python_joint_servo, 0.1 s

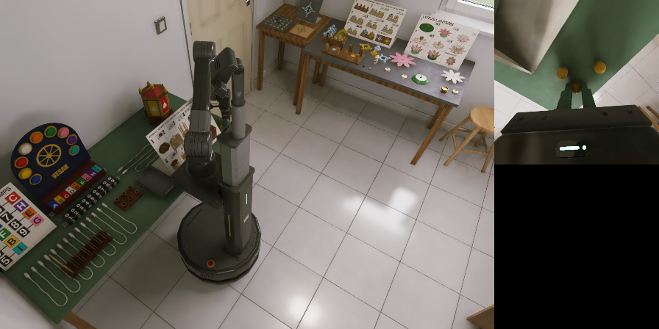R joints 61 59 94 1 26 -105, 226 -434 18, 0 0 -100, 69 -72 0, 17. Torso joints 506. Base. Camera -686 750 1469, 33 -53 -78, -84 -54 1
arm.servo_j([1.066, 1.037, 1.648, 0.010, 0.454, -1.835])
arm.gripper.move(0.017)
torso.move(0.506)
base.move(0.000, 0.000, 0.000)

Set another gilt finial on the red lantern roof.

arm.servo_j([1.066, 0.998, 1.655, 0.010, 0.485, -1.835])
arm.gripper.move(0.000)
